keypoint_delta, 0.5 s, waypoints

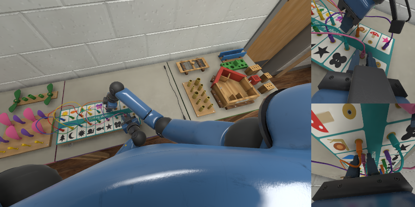R -312 703 323, -49 86 -12, 25 0 -97, 23. L -192 705 269, -49 50 71, 82 0 57, 23. Base. Camera 769, 0 89 46, 100 0 0

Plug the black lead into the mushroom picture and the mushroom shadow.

R531435523503502503505505504 L515457484511504502508504506 B500500500
